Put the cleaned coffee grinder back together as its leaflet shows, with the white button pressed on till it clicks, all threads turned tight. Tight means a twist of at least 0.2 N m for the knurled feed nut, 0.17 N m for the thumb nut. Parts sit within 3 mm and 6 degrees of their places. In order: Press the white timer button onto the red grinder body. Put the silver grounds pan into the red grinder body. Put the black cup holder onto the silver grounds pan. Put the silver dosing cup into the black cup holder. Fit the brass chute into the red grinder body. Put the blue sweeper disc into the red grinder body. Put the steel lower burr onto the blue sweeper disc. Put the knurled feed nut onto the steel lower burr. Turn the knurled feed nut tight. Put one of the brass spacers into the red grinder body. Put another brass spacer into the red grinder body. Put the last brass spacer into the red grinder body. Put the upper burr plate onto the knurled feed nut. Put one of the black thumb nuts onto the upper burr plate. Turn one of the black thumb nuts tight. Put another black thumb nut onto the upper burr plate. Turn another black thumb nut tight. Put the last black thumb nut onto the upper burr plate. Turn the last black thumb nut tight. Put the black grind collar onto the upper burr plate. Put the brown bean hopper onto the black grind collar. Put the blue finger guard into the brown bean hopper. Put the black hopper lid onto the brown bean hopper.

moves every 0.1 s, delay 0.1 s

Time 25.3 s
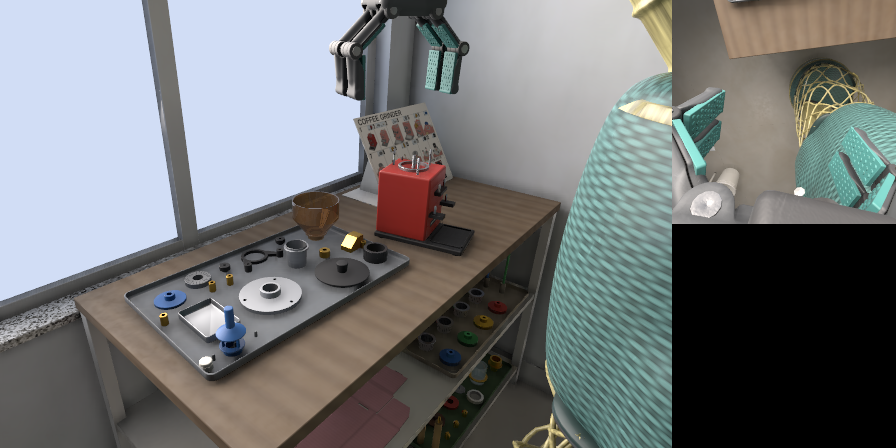C525 R517521384501600500590500543112e606455465

hold
Re505494494
Re512485484
Re516481478
Re517481475
Re517482474
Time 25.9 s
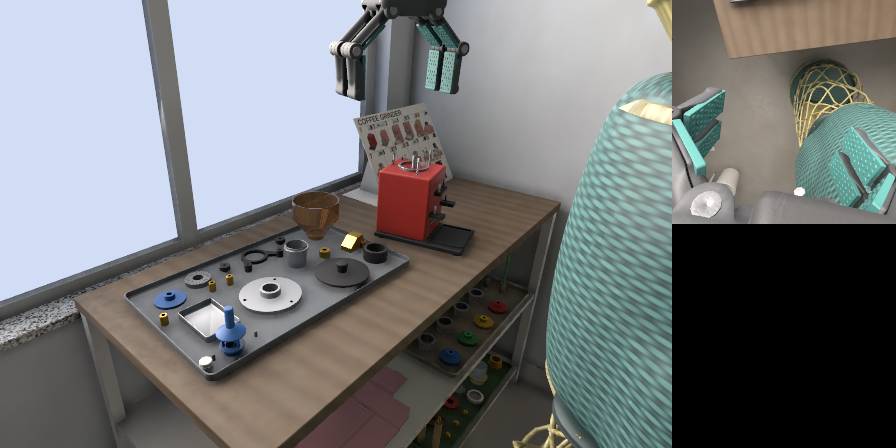C525 R517521384501600500590499543112e610450459

Re516483473
R500499500e515484473
Re515485472
Re514486471
Re513488471
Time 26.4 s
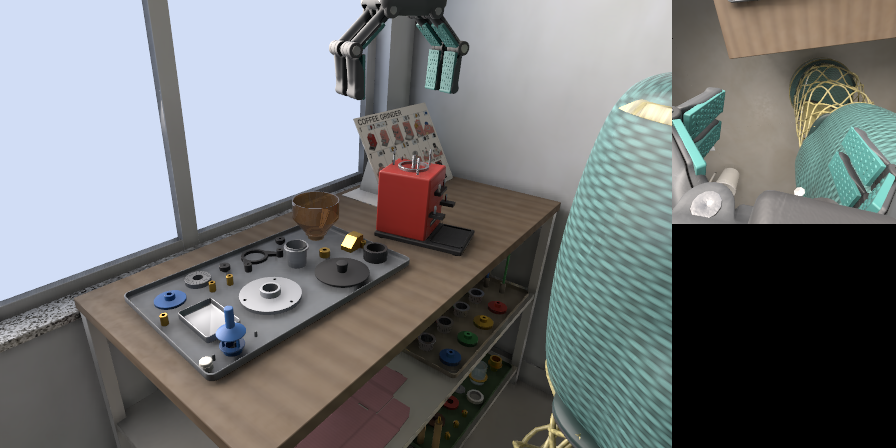C525 R516521384501600499591500543112e619441444

Re511491474
Re508494482
hold
hold
hold
